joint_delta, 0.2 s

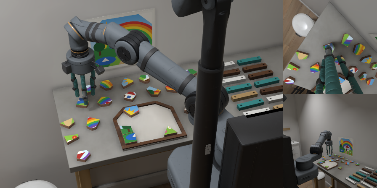R joints -16 -23 64 38 -27 92 -71, 610 365 832, 1 1 -100, 99 -13 1, 53. Torso joints 674. Base. Camera -728 488 1947, 74 -19 -64, -27 -96 -2

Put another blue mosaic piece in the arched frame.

R453556538438491519518500 B500500500
